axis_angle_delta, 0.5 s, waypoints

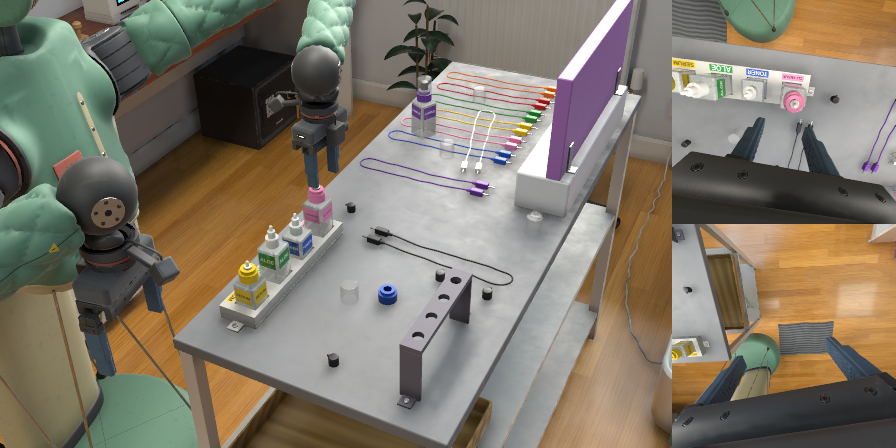R 523 -444 286, 0 0 -100, 0 -100 0, 110. L 563 149 172, 0 0 -100, 28 96 0, 52. Base. Camera 1051 -1091 998, -29 76 -58, 95 32 -4

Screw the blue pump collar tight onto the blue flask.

right position: 0.0 0.0 0.0; rotation: -0.77 -0.63 -0.01 0.1
left position: 4.2 -3.1 0.3; rotation: 0.00 0.00 1.00 44.0
base: 0.0 0.0 0.0
